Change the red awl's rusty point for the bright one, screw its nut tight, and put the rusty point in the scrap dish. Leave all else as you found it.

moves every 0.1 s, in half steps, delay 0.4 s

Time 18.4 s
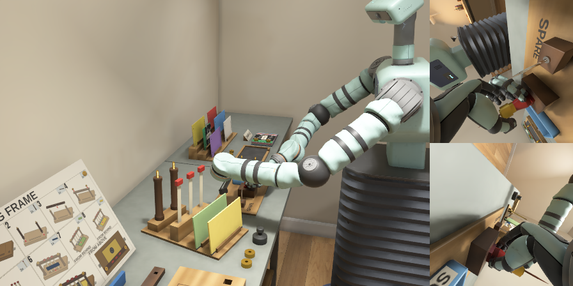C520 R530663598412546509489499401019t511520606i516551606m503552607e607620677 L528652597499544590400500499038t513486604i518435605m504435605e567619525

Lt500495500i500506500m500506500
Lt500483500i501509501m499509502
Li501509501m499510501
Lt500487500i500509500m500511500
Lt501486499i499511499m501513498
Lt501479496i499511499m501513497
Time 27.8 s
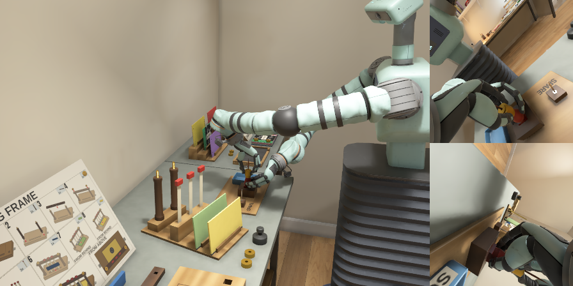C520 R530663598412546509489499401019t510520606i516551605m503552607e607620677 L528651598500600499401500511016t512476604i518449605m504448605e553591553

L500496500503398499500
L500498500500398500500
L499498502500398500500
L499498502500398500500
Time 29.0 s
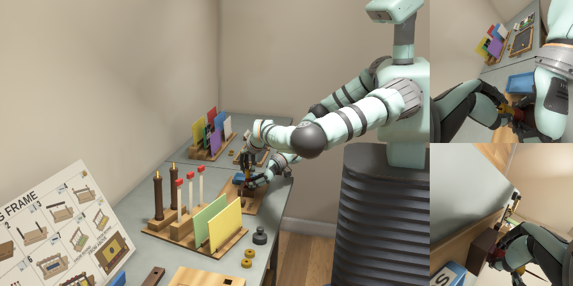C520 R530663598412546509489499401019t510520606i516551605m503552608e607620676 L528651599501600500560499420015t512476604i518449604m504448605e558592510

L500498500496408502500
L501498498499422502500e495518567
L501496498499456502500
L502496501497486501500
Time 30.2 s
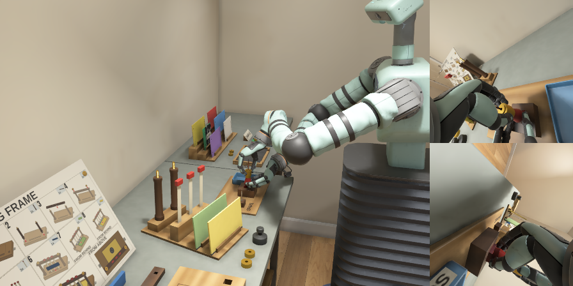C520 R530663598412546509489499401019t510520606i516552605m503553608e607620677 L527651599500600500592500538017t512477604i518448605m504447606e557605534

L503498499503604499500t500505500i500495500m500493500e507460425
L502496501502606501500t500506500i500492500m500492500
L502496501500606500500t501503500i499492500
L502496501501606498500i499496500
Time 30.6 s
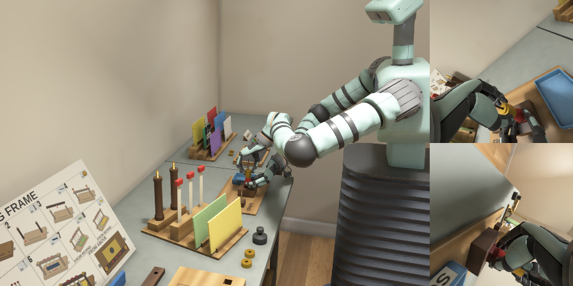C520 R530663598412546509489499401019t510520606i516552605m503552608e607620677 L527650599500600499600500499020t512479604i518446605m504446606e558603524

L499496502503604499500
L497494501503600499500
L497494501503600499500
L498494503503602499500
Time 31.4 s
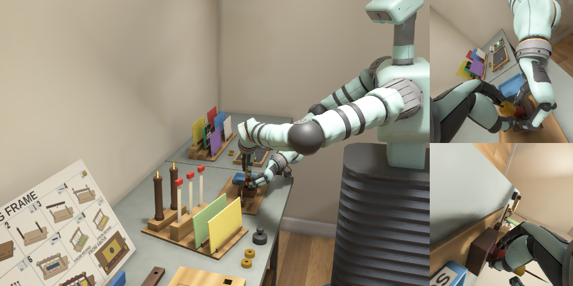C520 R530663598412546509489499401019t510520606i516551605m503552608e607620677 L527650598500600499499499400034t513484604i517437605m504437605e557589512

L503496502499604502500
L502498501499604502500
L502498501499604502500
L502496501498604503500
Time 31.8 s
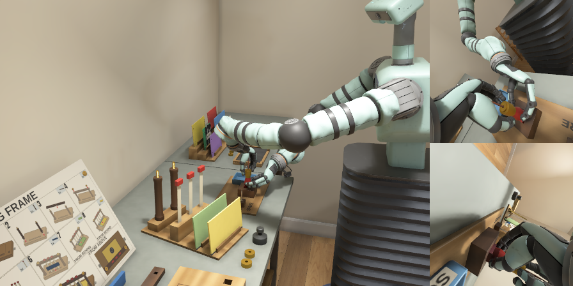C520 R530663598412546509489499401019t510520606i516551605m503552608e607620677 L527650599501600500427501431034t513484604i517437605m504437605e553593530

L501496498498604503500
L501498498498604503500e508486549
L500496500498604503500e501476527
L502496501498604503500e496474509
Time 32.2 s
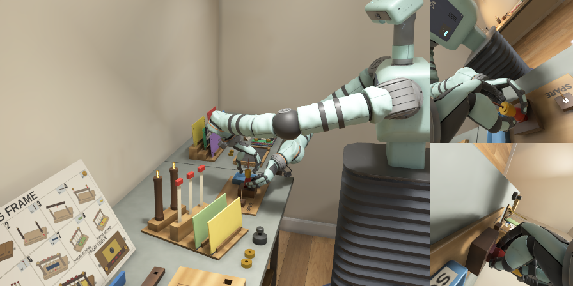C520 R530663598412546509489499401019t510520606i516552605m503552608e607620677 L527650599501600501400501504034t513484604i517437605m504437605e552591552

L501498498499604502500e493480493
L501498498499602502500e491486482
R502504501 L501498498500602500500
L503498499500602500500
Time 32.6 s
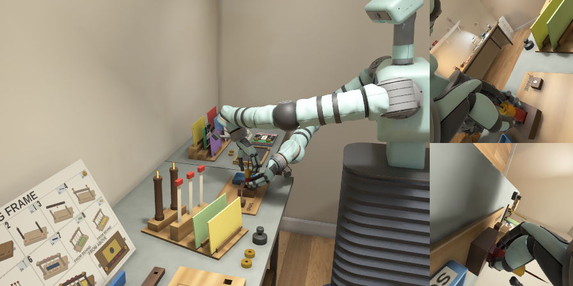C520 R530663598412546509489499401019t510520606i516552605m503552608e607620677 L527650599500600501433500574034t513484604i517437605m504437605e554588562

L503496499500594500500
L501498498500578500500
L500498500500548500500
hold
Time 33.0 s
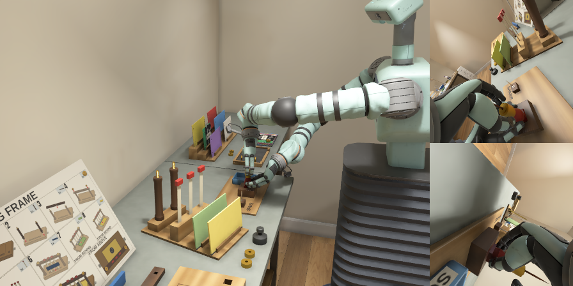C520 R530663598412546509489499401019t510520606i516552605m503552608e607620677 L527650599500600500506500600034t513484604i517437605m504437605e552585556

L502498501
hold
Lt500496501i500505501m500505500
Lt500491501i500509501m500512500
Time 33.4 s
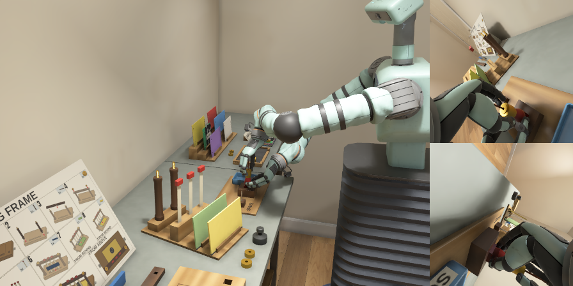C520 R530663598412546509489499401019t510520606i516551605m503552608e607620677 L527650599500600500559500580034t513484604i517437605m504437605e552594546

Lt500492500i500510500
hold
Lt500494499i500504499
Lt500491498i500505499m500503499
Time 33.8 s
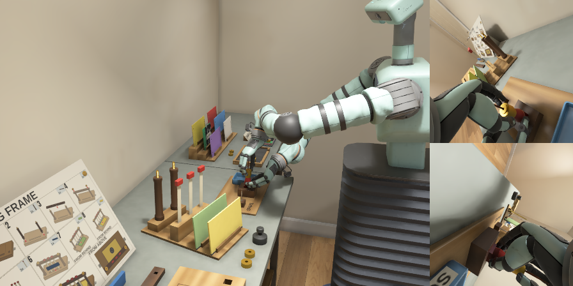C520 R530663598412546509489499401019t510520606i516552605m503552608e607620677 L527650599500600500560500580032t513483604i517438605m504438605e552594546

Lt501488497i500508498m499504498
Lt501486497i500509498m499505498
Lt502485496i500511497m500506497
Lt502483496i500512497
Lt503482495i499513496
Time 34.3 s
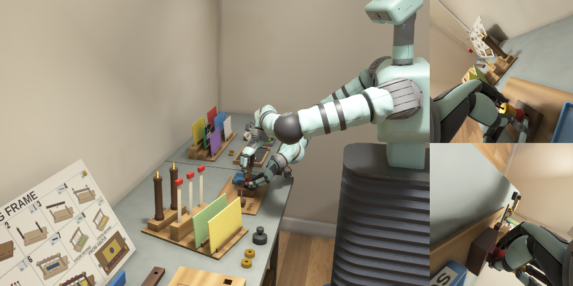C520 R530663598412546509489499401019t510520606i516552605m503552608e607620677 L527650599500600500560500580017t512477605i518447606m504448606e552594546

hold
hold
L500498500500474500500
L501498498500442500500
L501498498500418500500
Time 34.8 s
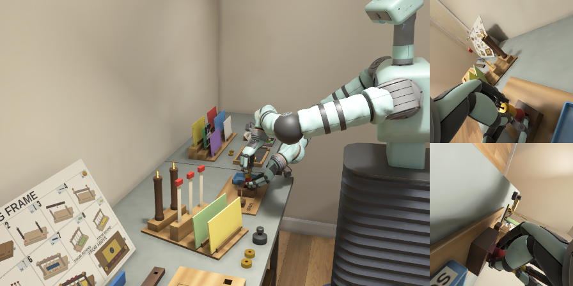C520 R530663598412546509489499401019t510520606i516552605m503552608e607620677 L528650599500600500560500580015t512477605i519448606m503449605e552594546

L501498498500404500500
L501498498498396499500
L501498498498394499500
L501498498500396500500
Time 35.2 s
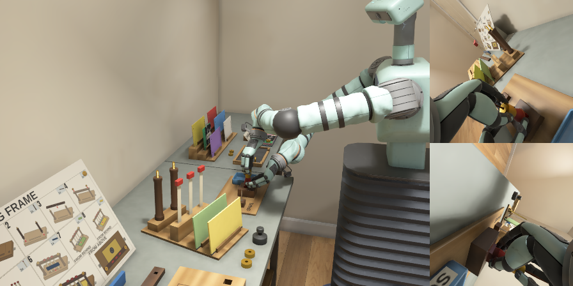C520 R530663598412546509489499401019t510520606i516552605m503552608e607620677 L528650599500600500542500591015t512477605i518448606m503449605e552590550

L501498498500396500500
L501498498500396500500
L503498499500396500500e497522469
L504498498500396500500e494540441
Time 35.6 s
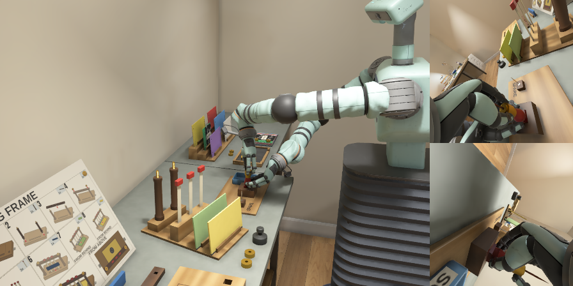C520 R530663598412546509489499401019t510520606i516552605m503552608e607620677 L528650599500600499466501594015t512477605i518448606m503449605e552583561

L502498497500396500500e497542423
L502498497500396500500
L504498498502396501500
L503498499502396501500
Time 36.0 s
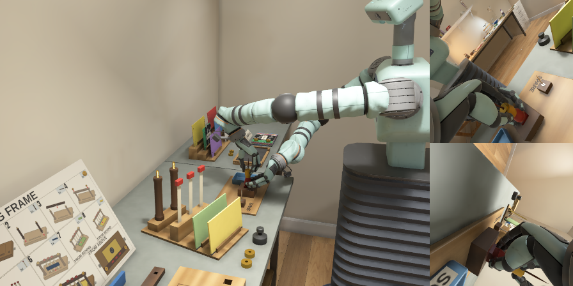C520 R530663598412546509489499401019t510520606i516552605m503552608e607620677 L528650599500600499409500541015t512476605i518448606m503449605e552584560

L501498498503394499500
L501498498502394501500e516498402
L503498499502396501500
L502498501502396501500
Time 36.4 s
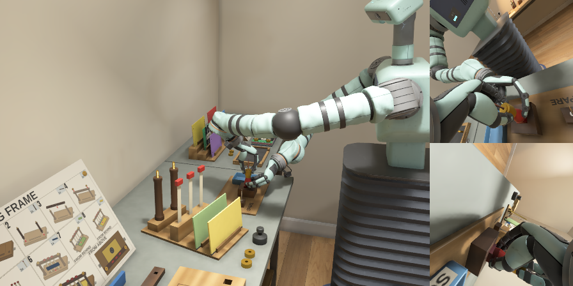C520 R530663598412546509489499401019t510520606i516551605m503552608e607620677 L528650599500600499407500464015t512477605i518448606m503449605e551590540

L502498501501396503500
L503500499501404503500
L504500501502412501500t501497499i499502498m501499501e506490480
L506500502500410500500t501496498i498502498e510528490
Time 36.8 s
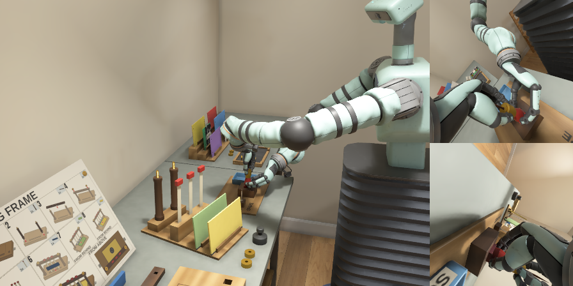C520 R530663598412546509489499401019t510520606i516551605m503552608e607620677 L528650599501600499462499407015t512476605i518448606m503449605e554589519

L502498501500402500500t502494498m502500502
L499498502501396503500t503492497i498506497
L499498502499394504500t504490497i499509497m501504499
L502496501499394504500t504489498i500511498m499506497
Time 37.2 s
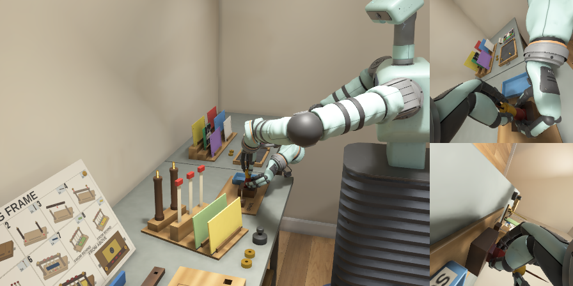C520 R530663598412546509489499401019t510520606i516551605m503552608e607620677 L528650599501600499535499406016t512477605i518447606m503449605e556584511

L502496501498396503500
L502496501498404503500
L502496501498414503500e492514576
L502496501496440502500
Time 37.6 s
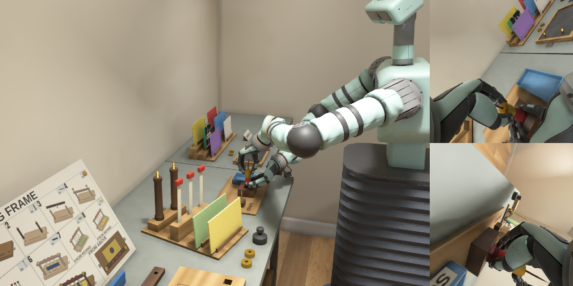C520 R530663598412546509489499401019t510520606i516551605m503552608e607620677 L528650599502600501591499458017t513476604i516446605m505447607e556593515

hold
L502496501499496502500t498497499i501502499m500499499
Lt496495499i502503499
Lt496493498i501505498
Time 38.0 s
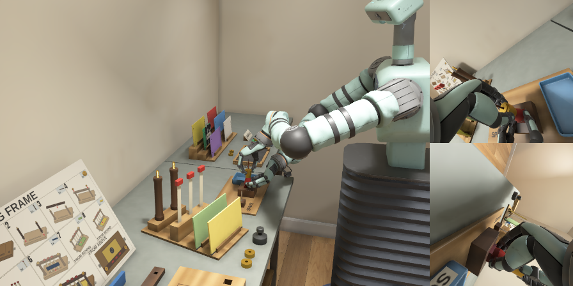C520 R530663598412546509489499401019t510520606i516551605m503552608e607620677 L528650599500600501596499530016t515477605i517447606m503449606e555599531

L500498500500504500500t499497499i500503499
L500498500500508500500t503500500i499500500m500501500
L500498500500526500500t503501500i499499500m500500501
L500498500500548500500t502501500i499498500m500499500
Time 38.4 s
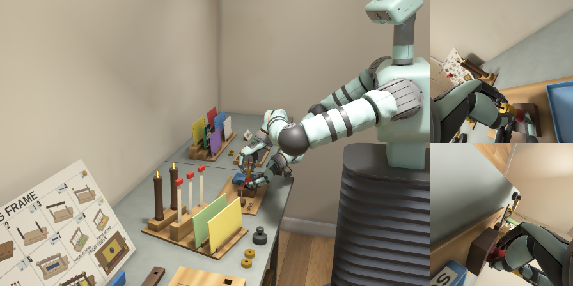C520 R530663598412546509489499401019t510520606i516551605m503552607e607620677 L528650599500600500592500540018t513477605i518447606m503448605e554599534

L500498500500572500500t501502500i499497500m500498500
L503498499500590500500t501503500i499496500m500496500
L501498498500600500500t500508500i500491500m500490500e510468425
L500498500501604498500t499505500i500493500
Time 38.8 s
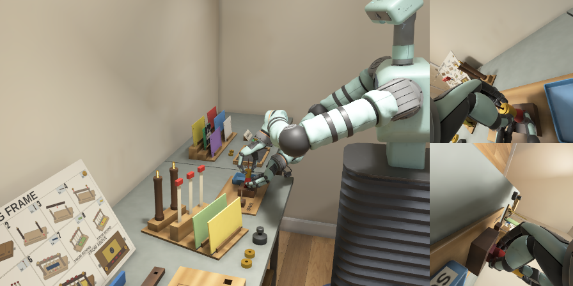C520 R530663598412546509489499401019t510520606i516551605m503552608e607620677 L527650599500600500595500531019t513479605i518446606m503448605e555599532

L502496501501606498500t499502500i501496500
L503498499501606498500m500498500
L500496500503600499500
L497496501503594499500
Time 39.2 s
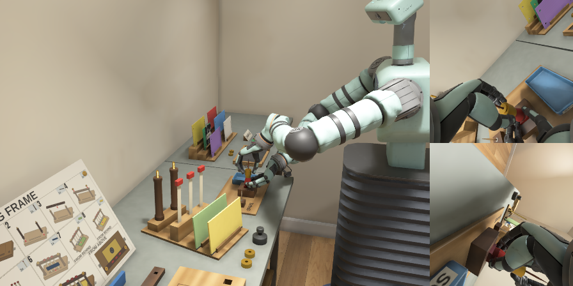C520 R530663598412546509489499401019t510520606i516551605m503552608e607620677 L527650599500600499595500468028t514482605i517441606m503443605e556595518

L497496501501592498500
L501494503501598498500
L502494504501604498500
L502496504501604498500
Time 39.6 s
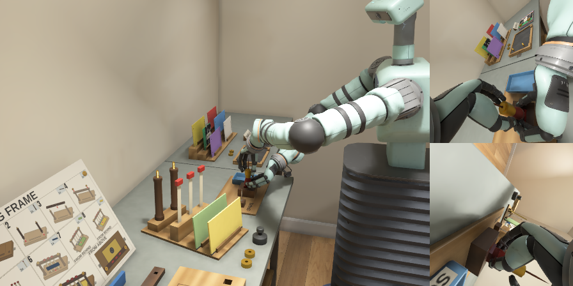C520 R530663598412546509489499401019t510520606i516551605m503552607e607620677 L528650599500600499543499410035t513485605i518437606m503437605e557586510

L502498504501604498500
L503498502500604500500
L503496502499604502500
L502496501499606502500
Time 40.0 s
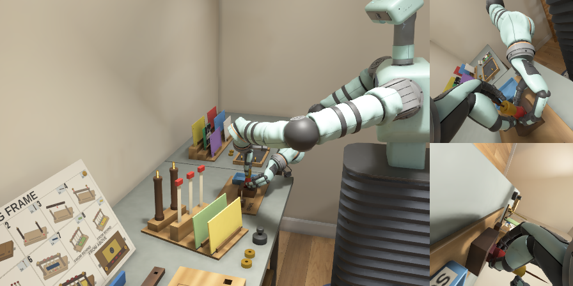C520 R530663598412546509489499401019t510520606i516551605m503552607e607620677 L527650599500600499471499404035t513485605i518437606m503437605e555589518

L502498501499606502500
L503498499498604503500
L501496498498604503500
L501496498496606502500
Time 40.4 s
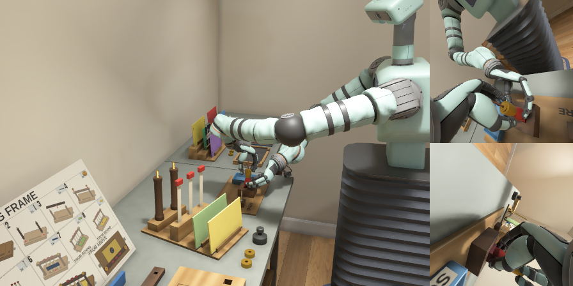C520 R530663598412546509489499401019t510520606i516551605m503552607e607620677 L527650599501600501412501453035t513485605i518437606m503437605e552591538

L500496500496606502500e510490543
L500496500498604503500e501480520
L501498498498604503500e494474501
L501498498499604502500e492478487
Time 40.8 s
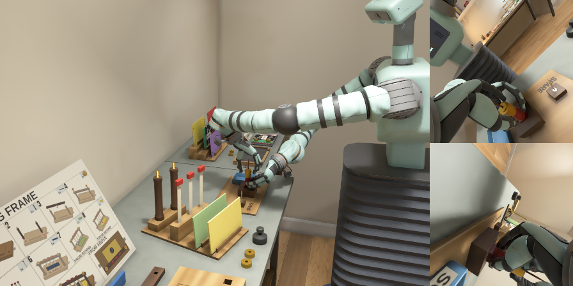C520 R530663598412546509489499401019t510520606i516551605m503552608e607620677 L527650599501600502405501530035t513485605i518437606m503437605e553590557

L501498498500604500500
L501498498500602500500
L501498498500598500500
L502496501500590500500
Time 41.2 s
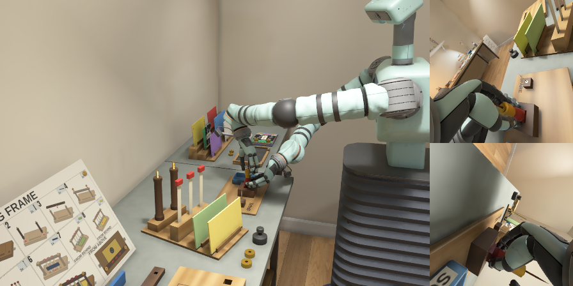C520 R530663598412546509489499401019t510520606i516551605m503552608e607620677 L527650599500600500456500590035t513485605i518437606m503437605e553586562

L502496501502568501500
L501498498501534503500
hold
hold
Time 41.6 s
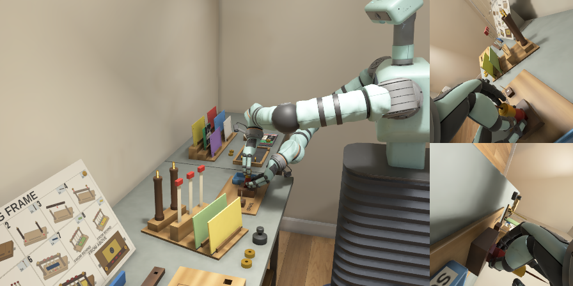C520 R530663598412546509489499401019t510520606i516551605m503552608e607620677 L527650599500600500532500595035t513485605i518437606m503437605e552590552

hold
hold
Lt500490500i500509500m500510500
Li500511500m500511500
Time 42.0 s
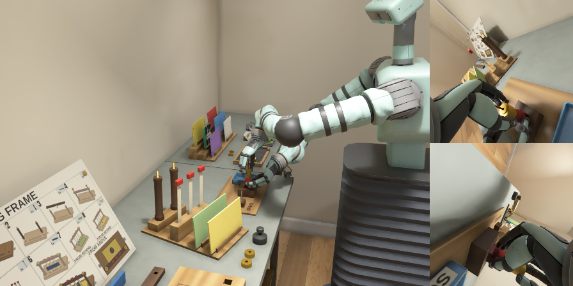C520 R530663598412546509489499401019t510520606i516551605m503552607e607620677 L527650599499600500561501579035t513485605i518437606m503437605e553596545

Lm500510500
Lt500495499i500505499
Lt499493498i500505499m500504499
Lt499490497i499507498m500505499
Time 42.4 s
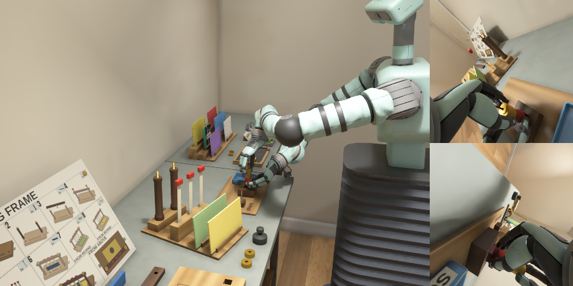C520 R530663598412546509489499401019t510520606i516551605m503552607e607620677 L527650599499600500560501580026t513480605i518442606m503442606e553596546

Lt499488496i499508498m501506498
Lt500486495i499509497m501507497
Lt500485495i499510496
Lt501483495i499511496m501508496
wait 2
L502496501501472498500
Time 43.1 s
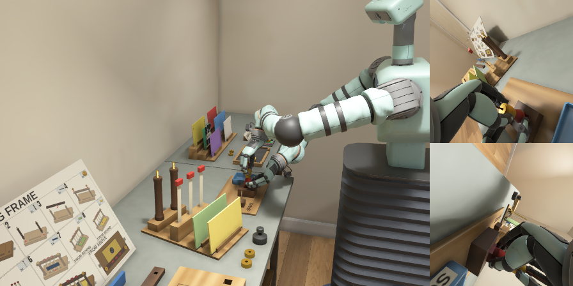C520 R530663598412546509489499401019t510520606i516551605m503552607e607620677 L527650599499600500560501580016t512477604i518448605m504448606e553596546

L502496501501442498500
L503498499498418499500
L503496499498404499500
L503496499500396500500
L503496499500396500500
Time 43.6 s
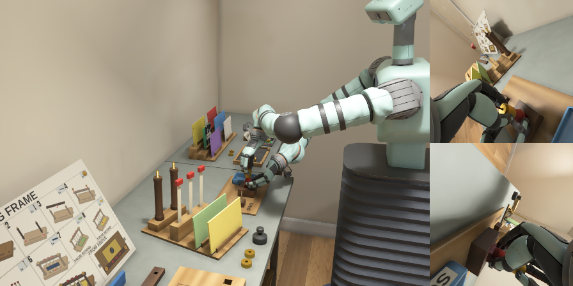C520 R530663598412546509489499401019t510520606i516551605m503552607e607620677 L527650599500600500548500588016t512477604i517448605m504448605e553594547

L503496499500396500500
L502496501500396500500
L502496501500396500500
L503496499502396501500e494516469
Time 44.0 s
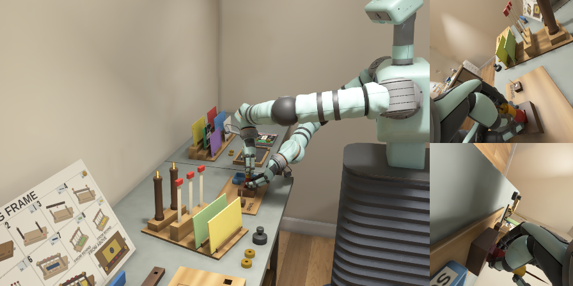C520 R530663598412546509489499401019t510520606i516551605m503552607e607620677 L528650599500600499476501597016t511477604i517448605m505448605e552584559

L503496499502398501500e492532444
L503496499501396498500e495542426
L501496498501396498500
L501496498500396500500
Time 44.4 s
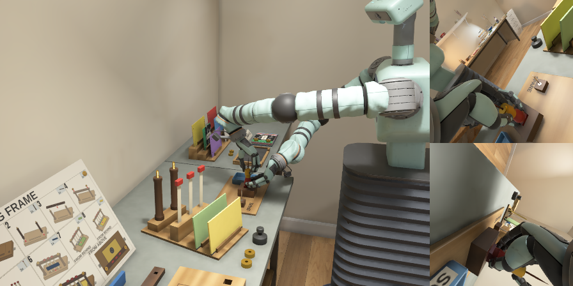C520 R530663598412546509489499401019t510520606i516551605m503552607e607620677 L528650599500600499413500550016t511477604i517448605m505448605e553583562

L503496499502396501500
L502496501502396501500
L500496500502396501500
L500496500502396501500
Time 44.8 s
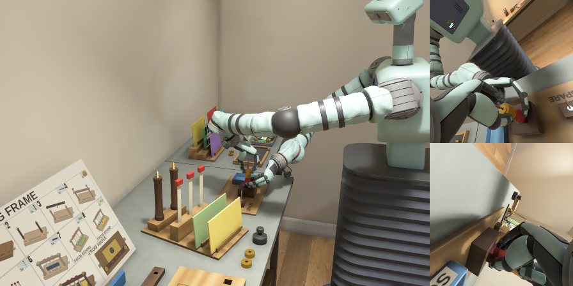C520 R530663598412546509489499401019t510520606i516551605m503552607e607620677 L528650599501600499404501473016t511477604i517448605m505448605e551590546

L500496500501396503500
L500498500499396502500
L502498501501402503500
L504498501502408501500e509492477
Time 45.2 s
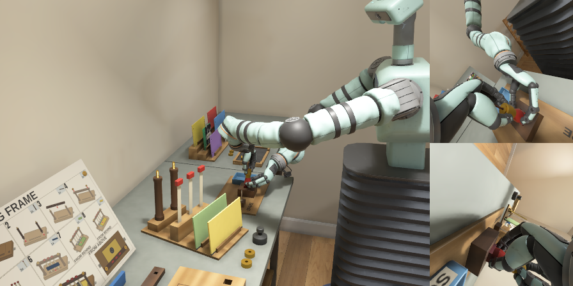C520 R530663598412546509489499401019t510520606i516551605m503552607e607620677 L528650599501600499453500412016t511477604i517448605m505448605e553591524

L504498501500408500500e512530489
L502498501500400500500
L500498500501394503500
L500496500499394504500
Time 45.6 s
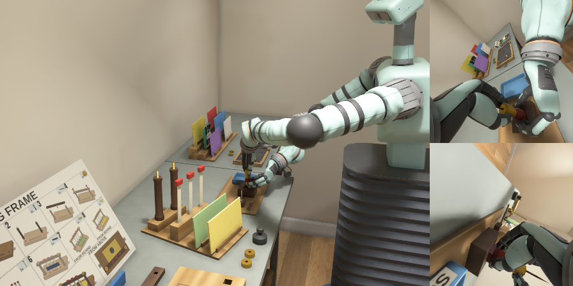C520 R530663598412546509489499401019t510520606i516551605m503552608e607620677 L528650599500600499528499404016t511477604i517448605m505448605e556585512

L502498501499394502500
L502498501499394502500
L502496501496404502500e490524583
L502496501496416502500
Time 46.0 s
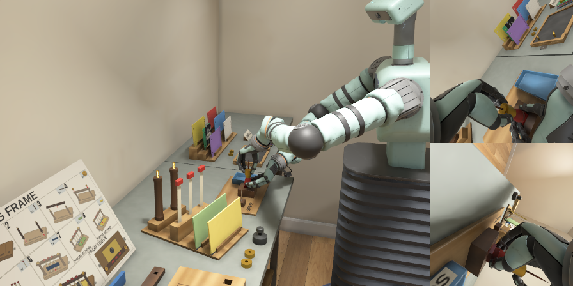C520 R530663598412546509489499401019t510520606i516551605m503552608e607620677 L528650599501600501587499450016t511477604i517448605m505448605e557592513

L502496501497444501500
hold
hold
L503496499499506502500t502498500i500501500m499501500
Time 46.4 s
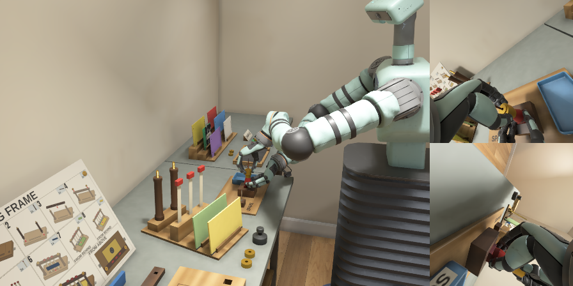C520 R530663598412546509489499401019t510520606i516551605m503552608e607620677 L527650599500600501597500524016t511477604i517448605m505448605e556600528

L503496499499514502500t501499500m499500500
L503496499500534500500t499500500i500501500m501500500
L503496499501558498500t499500500i500500499m501499500
L501496498500580500500t499501499i500499499m501499499
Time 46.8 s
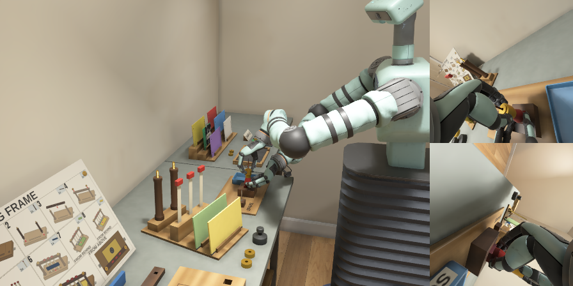C520 R530663598412546509489499401019t510520606i516551605m503552607e607620677 L527650599500600500592500539016t510477604i517448605m505448605e555600534

L500498500500596500500t500502499i500498499m500498499e506472427
L502498501500604500500t500504500i500497500m500496500
L502496501500604500500t501507500i500491500m500491500
L501496498501604498500t502505500i500493500m499493500
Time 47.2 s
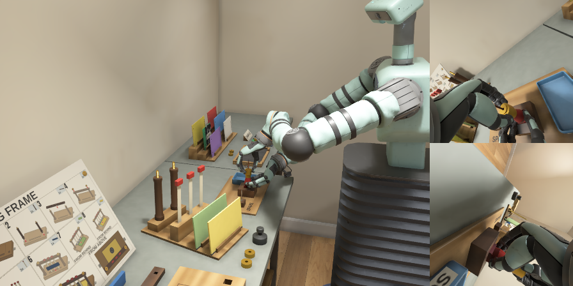C520 R530663598412546509489499401019t510520606i516551605m503552607e607620677 L527650599500600500600500507020t511479605i518446606m505446606e556600528

L501498498502604497500t502502500i500495500
L500496500501600498500t501499500
L497494501503596499500
L496496502501596498500
